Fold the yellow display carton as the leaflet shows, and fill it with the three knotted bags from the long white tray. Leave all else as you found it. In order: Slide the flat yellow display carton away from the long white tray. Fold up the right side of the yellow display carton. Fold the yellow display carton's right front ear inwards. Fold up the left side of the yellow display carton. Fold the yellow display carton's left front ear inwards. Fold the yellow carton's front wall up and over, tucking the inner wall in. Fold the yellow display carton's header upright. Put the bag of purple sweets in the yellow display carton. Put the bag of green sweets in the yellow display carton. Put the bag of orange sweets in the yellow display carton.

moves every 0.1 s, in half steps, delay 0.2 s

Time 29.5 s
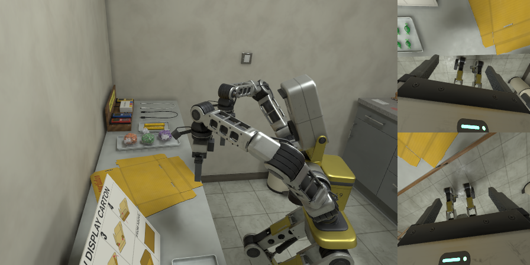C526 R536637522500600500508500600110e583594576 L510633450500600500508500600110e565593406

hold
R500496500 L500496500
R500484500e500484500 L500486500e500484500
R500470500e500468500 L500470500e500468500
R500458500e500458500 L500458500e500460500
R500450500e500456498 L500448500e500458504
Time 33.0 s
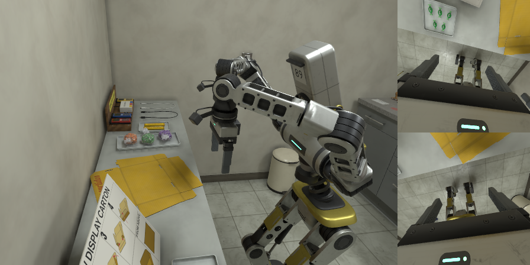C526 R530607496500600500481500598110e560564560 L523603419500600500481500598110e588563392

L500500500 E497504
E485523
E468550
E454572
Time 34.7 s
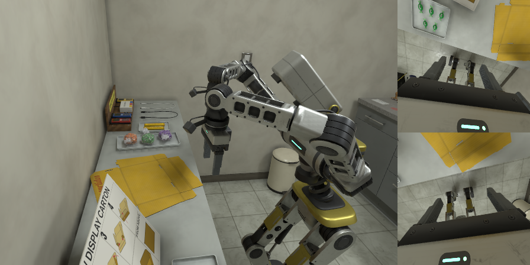C526 R518617498496600499481500598104e557568561 L516613426496600505470495595079e584565393

R406580515498500512495 L441586555512470512484e458530522
R404580517498500512500 L439586557514472510500
R406578513498500512497 L439584555514472510484
R406578513498500512500 L439584553512472512500
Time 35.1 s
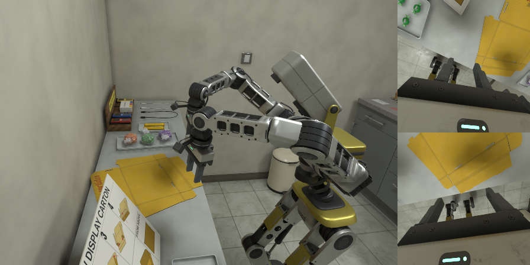C526 R498634501488599498481500598099e549576560 L503632438487598512451484586047e575572397

R404578513496500514497 L439584555512472512485e456552530
R404578515496500514500 L441584555514470510500e456558534
R406578515498500512497 L439584555514470510484
R406578513498500512500 L439584555512472512500
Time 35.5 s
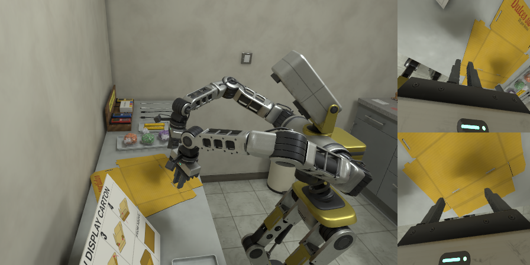C526 R477651504480598496481500598093e542587556 L490650450477596517436472571016e565582404

R410574513498500512500 L443578551510474512500e467568548
R444546509498500508500 L464548532508484506500e480552526
L488516510504494502500
hold
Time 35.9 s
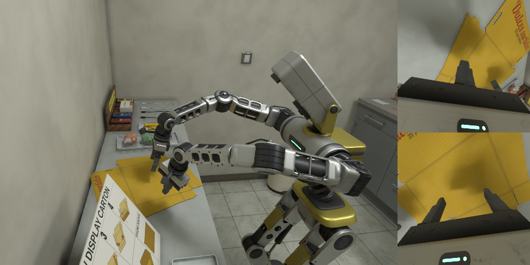C526 R458668508473596495482500598090e535601548 L478668461467592520425462555000e557596414

hold
R494534502500500504500 L494530502
R490564504498498508500 L490558506
R492564504 L494560506500498500500
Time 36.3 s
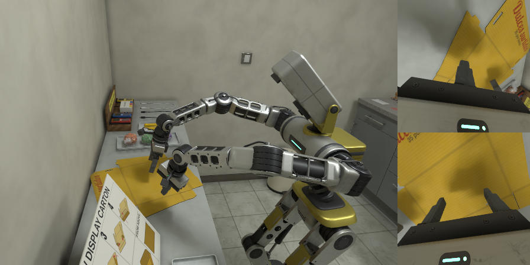C526 R457668507471595494481500598090e534603547 L477669462466592520425461553000e556599415

R496542502500500502500e496516492 L498544502
R500524500 L500526500
R500516500 L500516500
R502510500
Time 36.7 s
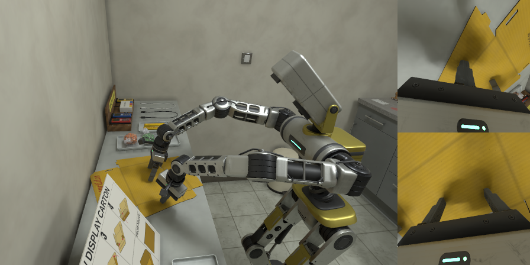C526 R456680508468595494481500598090e534608547 L476680463466592520425461553000e554606417

R504508500 L504506500500502500500
R516508500500504498500 L512506498
R532508498500506494500 L524506494498504498500
R550510493502508494500e506492526 L536506486498508498500e508488460
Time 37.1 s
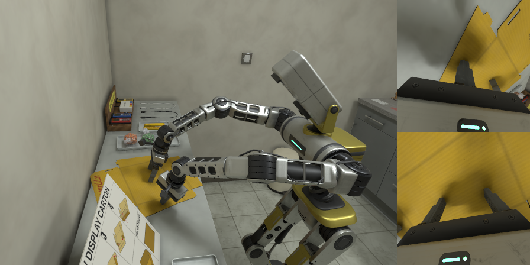C526 R456681508467594494481500598090e534609547 L476681463465591520425460553000e554607417

R562508487502510494500 L546508479500510498500
R574510481500510494500 L554508471500512498500
R582510475500512492500 L562508465498514498500
R588510469500514492500e506482510 L566508459498516496500
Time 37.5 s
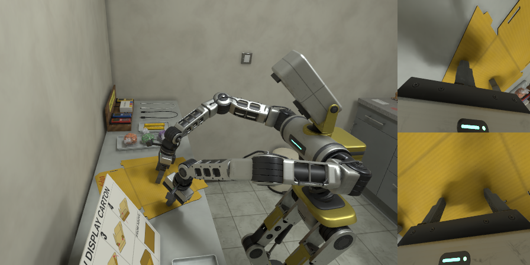C526 R465681507469595496487500599090e535605552 L483681460466591522428459556000e556603410

R590510463500516492500e502494504 L565508453498516496500
R590510457500516492500e500494496 L565508449498514498500e533496428
R589510455500514492500 L563508447498514498500
R585510453500514492500 L557508447498514496500
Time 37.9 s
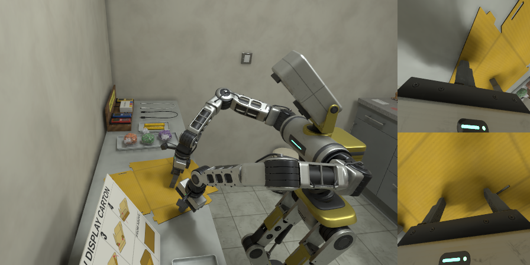C526 R485681499471596499498500600090e537600555 L497681451469591526435460565000e561597397

R579510453500514492500 L553508447498514496500e541516434
R570510455500512492500 L543502454500512500500
R560510459500510492500 L538502456500510500500
R546510467500508492500 L528502464498510498500
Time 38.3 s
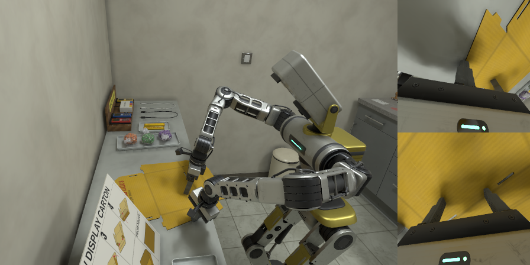C526 R501681489475597502508500600090e536597551 L509682440472592528442460571000e570598382

R534506474500506492500 L518500472498508498500
R520492484 L508490484
R510474502496502498500 L502476500498502500500
R506460542482502498500 L500460528488512500500
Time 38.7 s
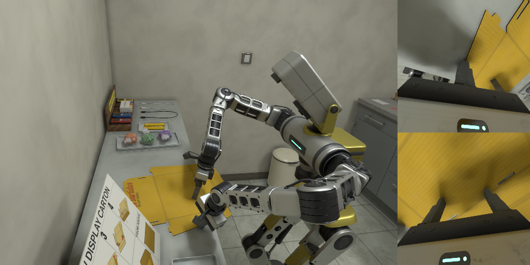C526 R510681483479598503513500599090e536597545 L514681433474592530446461575000e577600373

R511458582468502496475e546492642 L501456554474524500517
R517470600460504494500e568512665 L499472576464534500500
R521484600460504494460e586536661 L499490588460538500540
R525494600460502496500e606552649 L497502594458538500531
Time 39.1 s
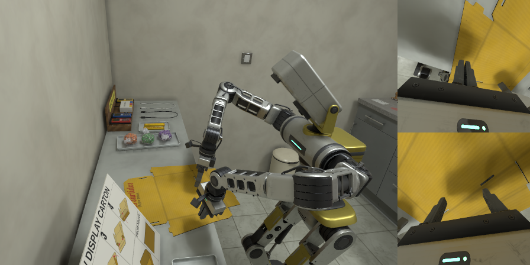C526 R512673494481597487515516598069e541595561 L514674441477595520457471585016e574594378

R527500600460504496483 L493506596462536500538
R531504602460504494500 L493514584476524500500
R533508602460504494484 L493526564490510500511
R535510602460504496500 L494532538
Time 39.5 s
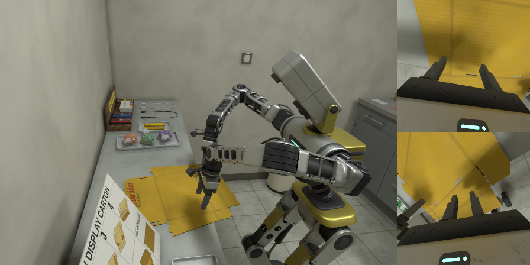C526 R517672513482591462518541589028e563605594 L513674459479598500480496598078e561589404

R535514596464502496488 L496534520e490516524
R525510558478500498500 L498528506
R508504520 L500522500
L500514498
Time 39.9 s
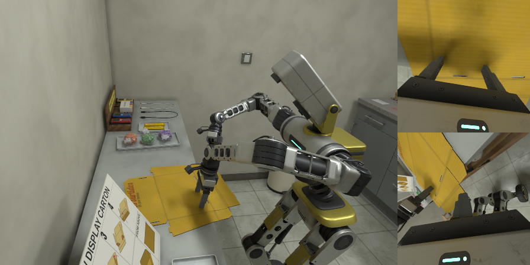C526 R525674537484574435522567571000e593620608 L512681469479598496484501599089e557594415

hold
hold
hold
hold
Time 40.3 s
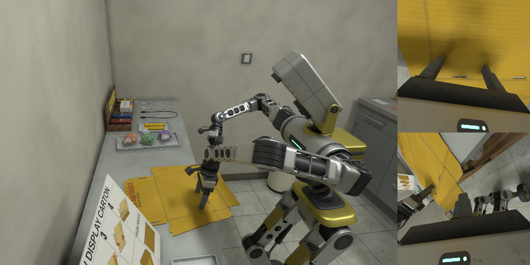C526 R526674537484574435522567571000e596621608 L512681469479598497484500599089e557594416

R496502500
hold
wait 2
R442500481512496500500 L500500498
R386500461524492500500e352454460 L500486498
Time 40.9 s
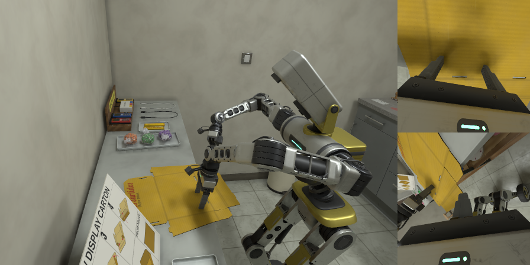C526 R525675537484574435522567571000e596620608 L512681469479598497484500599089e557594416

R363500448530490498500e335462434 L482478504502494500500
R369500447528490500500 L456482517500484500500
R379502453526490500500 L442490527500480500500
R396504461522492500500 L444496525500480500500
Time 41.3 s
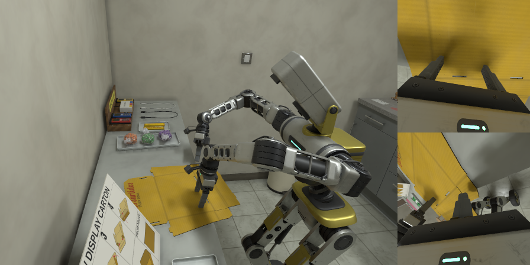C526 R506675531488583445518556581000e571614600 L511679469479598497482500598089e557594416

R422504469516496502500 L458498516500484500500
R448506481512498502500 L476502510500492500500
R468514492508498502500 L488510506500496502500
R486530496 L494522502
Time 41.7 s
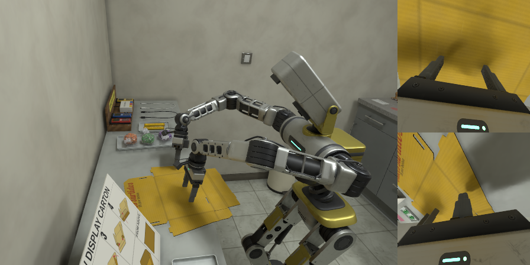C526 R484676522491591459513542590000e549611581 L500677474481598493469500595089e555600426

R496536500 L498530500
R500528500 L500526500
R500516500 L500518498
R502516500
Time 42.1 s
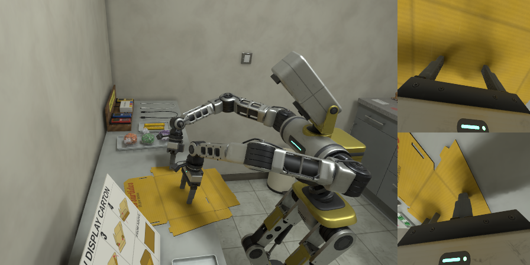C526 R480681521491592462512539591000e545613576 L498681475480598493467500594089e554603428

R508514500500502498500 L504520498500502498500
R518514498500504498500 L512520494500504498500
R532514494502506496500 L520520488500508498500
R546516491502508496500 L530520486500510498500e502488474
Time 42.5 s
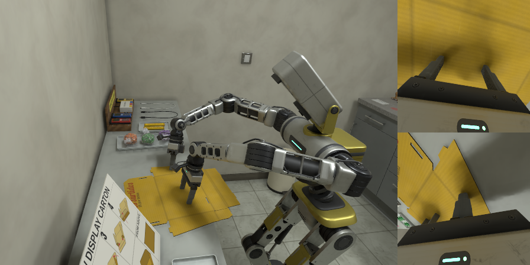C526 R480681521490592461512540591000e546613577 L498681475479598493467500594089e554603428

R554516489500510496500 L534520484500512498500e504482472
R560516489500512496500 L536520482500514496500e504486472
R560516489502512496500 L536520482500514496500
R558516489502510494500 L536520482500514498500
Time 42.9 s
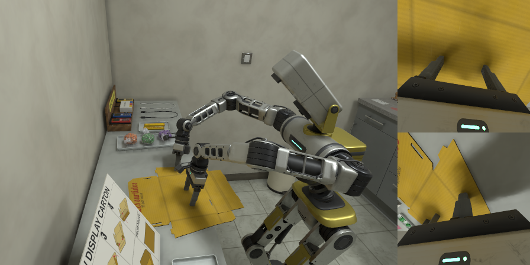C526 R486681519487592462517540590000e549611582 L502681472479597494472500596089e555599423

R554516489500510494500 L532520484500512498500
R546516491500508494500 L528520486500510496500
R536512494502504494500 L522520490500508496500
R522502496502502496500e502490500
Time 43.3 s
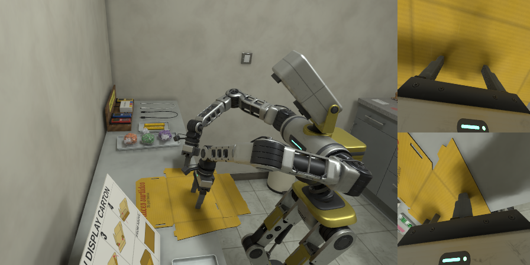C526 R497681517483591463525540588000e554610587 L509681469478597496481500598089e556595417

R518490506496500496500
R528476524488498498500
R540468542480498500500
R559478553474496502500
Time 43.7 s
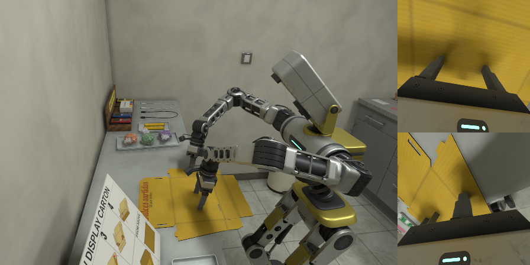C526 R503680517484591463528540587000e557609589 L511681468478598497485500599089e557594415

R577490563470494502500
R597498573464494502500
R585500563470496502500
R544500532484498502500
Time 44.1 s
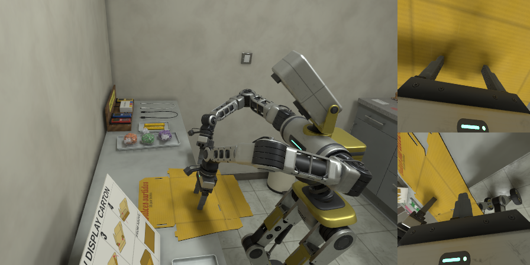C526 R515675528484583446525556579000e578615603 L511681468478598497485500599089e557594415

R510500506
hold
hold
R480538490500498498500
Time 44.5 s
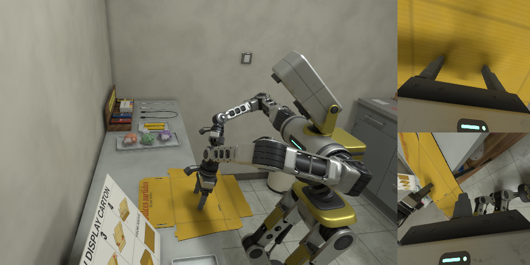C526 R527675536483574435522568570000e597620608 L511681468478598497485500599089e557594415

R462570480500494498500 L506518496
R466570468
R478546458
R490516458
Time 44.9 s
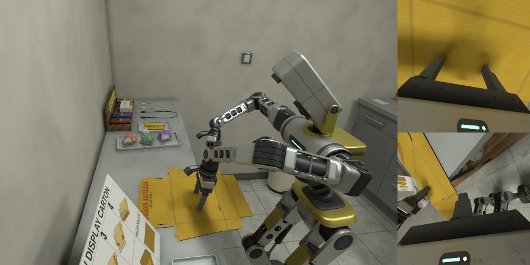C526 R524680535485574434522567571000e589619607 L511681468478597497485500599089e557594415

R498492464
R500468476
R500454484 L506518498
R502452476
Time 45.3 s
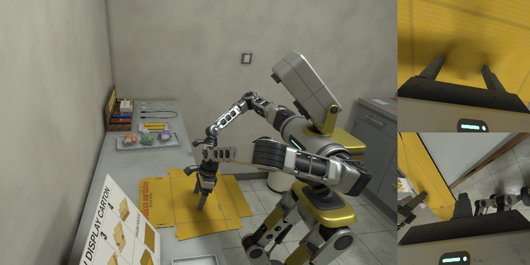C526 R520687526486574434521567571000e579618604 L511681468478598497485500599089e557594415

R504456466500500502500
R506462460502496504500
R506468456504492506500
R507476450506490508500
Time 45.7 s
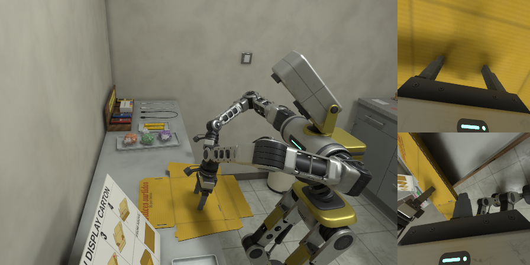C526 R521679523485574435521567571000e580617604 L511681467478598496485500599089e557594415

R507484448508488512500
R505494450508488512500
R506506456506490510500e462486478
R506512468504492506500
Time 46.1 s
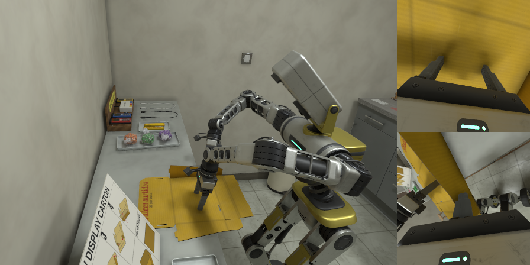C526 R523674513485577438512563577000e574615602 L511681467478598497485500599089e557594415

R504510480504492504500
R502498498508492502500
R498486516512490502500
R496486536518486502500
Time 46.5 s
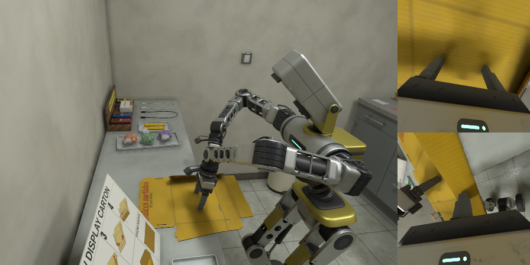C526 R523675507484579441503560580000e568613598 L511681467478598497485500599089e557594415

R495492552522484502500
R503500558526480502500
R517508556528480502500
R534512540524486500500
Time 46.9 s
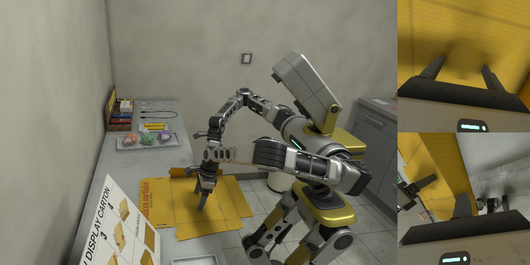C526 R523672514488586451494549587000e570611599 L511681467478598497485500599089e557594415

R548514517518492500500
R544510488512496500500
R530504462508498498500e464480476
R511502446508498498500
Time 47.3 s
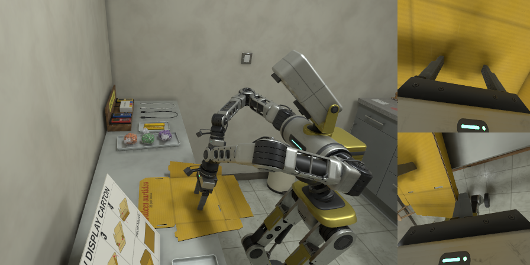C526 R530674522492593465484533593000e573612601 L511681467478598497485500599089e557594415

R497500444506500498500
R481502446506500498500
R465500452506498498500
R454500465506498498500
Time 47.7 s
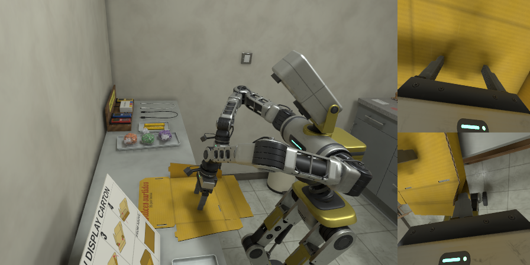C526 R534675512493595471483528595000e563607594 L511681467478598497485500599089e557594415

R446500479506500498500
R444500497506500500500
R448502509504500500500
R464502512e496498494
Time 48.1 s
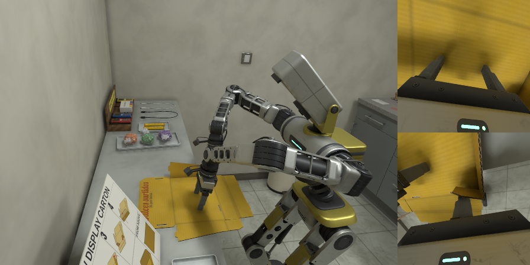C526 R525675504495597476483523596000e552604583 L511681467478598497485500599089e557594415

R480500510e502496502
R500490500496500502500e508498510
R516478492490500502500e514494514
R518462494486502504500e526492528
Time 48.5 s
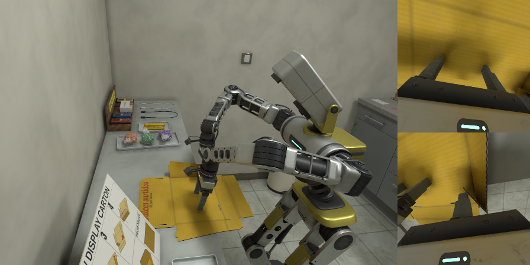C526 R517675506495597478483521596000e550604581 L511681467478598497485500599089e557594415

R512452500486502504500 L504514500
R502462498492502504500 L504492500
R494482490502500504510 L508468494504498498500
R490494482508500504508 L522454462518490502500
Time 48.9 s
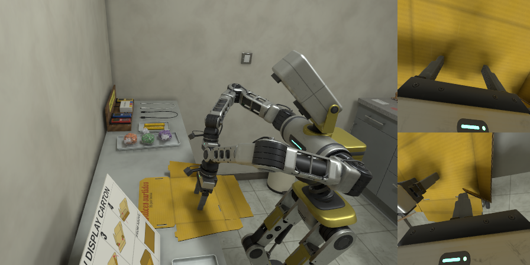C526 R520667505492595469483529594000e555602586 L511681467478598497485500599089e557594415

R486500472514500504515 L543458429532484502476
R479508456522502508500 L555470415540482502500
R475516444530502512529 L559484415542480504473e584498357
R473524438530502514500 L561494415542480504500e599516365
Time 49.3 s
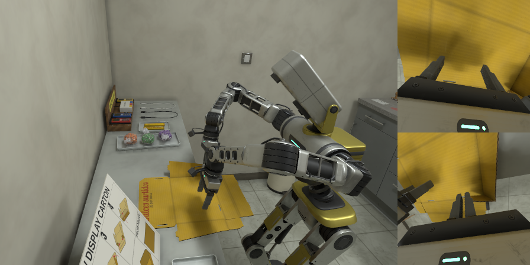C526 R518665501489596474482524595018e551600581 L516674460478597507479488597071e563589400

R475530436524500512528 L561500417540482502483e611538371
R479544446514500506500 L563506417540482502500e627556383
R486556458504500502513 L565512417540480502485e643570398
R492554476 L565516417540480502500e659584418
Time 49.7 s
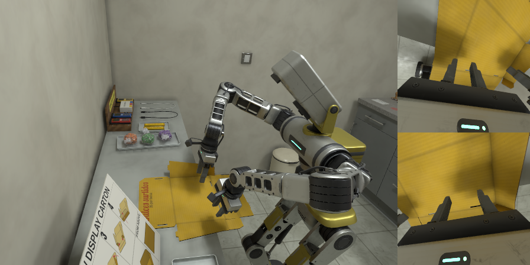C526 R513668490481598493482504598062e540595559 L528671443473591531468461586030e584592370

R496546488500500500503 L561520423538482502488e657584446
R498534496 L539514452522488502500e598552479
R500522500
R498518502 L498500498500500500500
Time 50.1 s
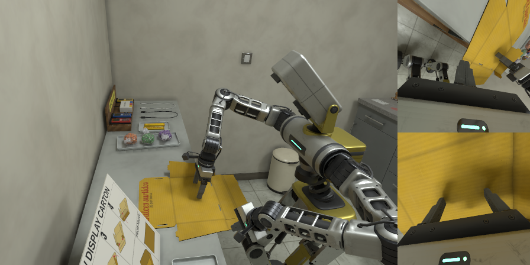C526 R510679482480598497482500598090e536600549 L542674425466578553457437565000e617609352

R500518502500500500500
hold
hold
hold
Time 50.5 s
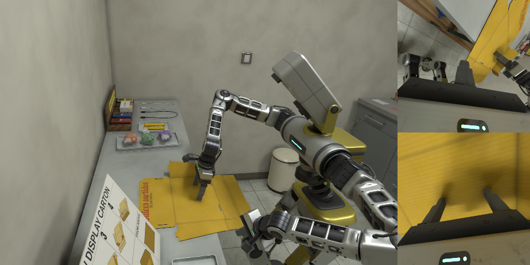C526 R510681482479598496482500598090e535601549 L546675421463574557456432559000e622612351

hold
L496502500
L494502500
hold
hold
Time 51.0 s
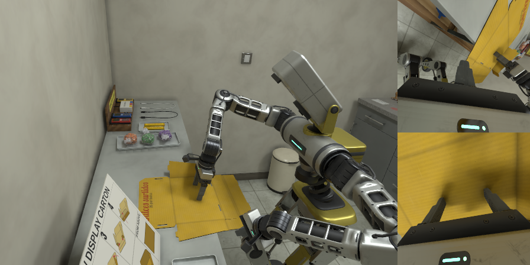C526 R510681482479598496482500598090e535601549 L545675421463574556456433559000e622611351

hold
L486538508e470508502
L474572518e442524507
L468570532e434528509
L470544538e438520513
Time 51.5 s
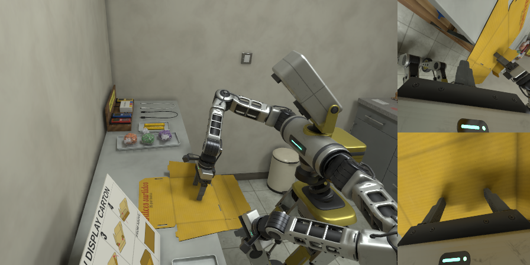C526 R510681482479598496482500598090e535601549 L544678422463574556456433559000e619612351

L476514536
L486488530
L492468520
L494454516
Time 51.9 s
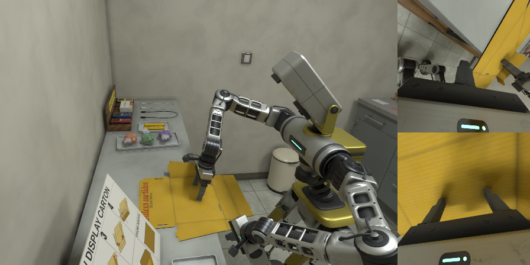C526 R510681482479598496482500598090e535601549 L538688430464574557456433559000e606616354

R500518502 L492452526
L490458534
L490464542498504502500
L490470544492508504500
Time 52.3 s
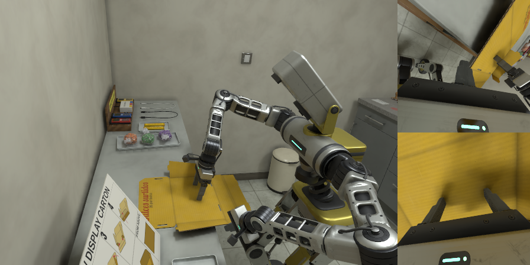C526 R510681482479598496482500598090e535601549 L537680433463574556455433560000e605613354

L489478548490510506500
L489484550490512508500e450474525
L491496548490512508500
L491508544490510506500
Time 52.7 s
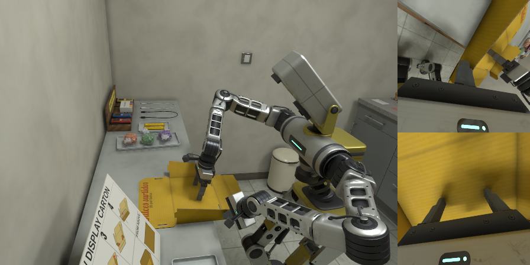C526 R510681482479598496482500598090e535601549 L536674441464577553460436565000e597609358

L494514532492508504500
L496510520494508502500
L500498502494508500500
L504488486490510496500
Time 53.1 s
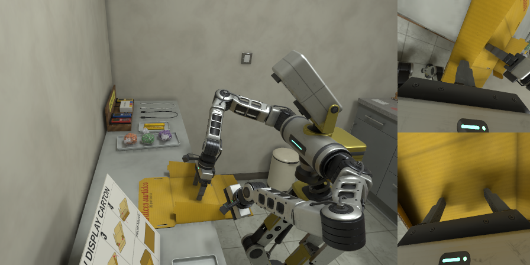C526 R510681482479598496482500598090e535601549 L534675449464579549468440573000e587607363

L508486466482514494500
L515492450478518492500
L525502446474520492500
L535508452474520492500e520482492
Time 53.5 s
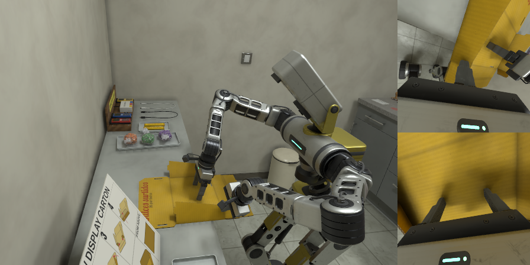C526 R510681482479598496482500598090e535601549 L535673446469584545473447580000e588603364

L548512475478516492500e508482500
L552514501484508492500e494484508
L534510530490504494500
L511504546492502496500
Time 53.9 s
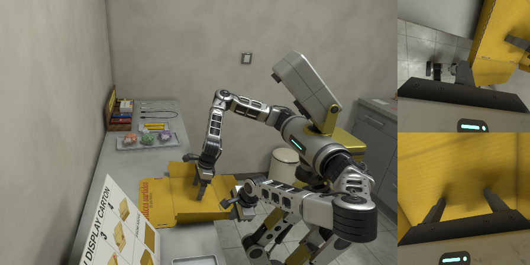C526 R510681482479598496482500598090e535601549 L543674437479592533482464591000e591600362

L493502554494502496500
L479502554494500496500
L464502544494500494500
L450500533494502496500
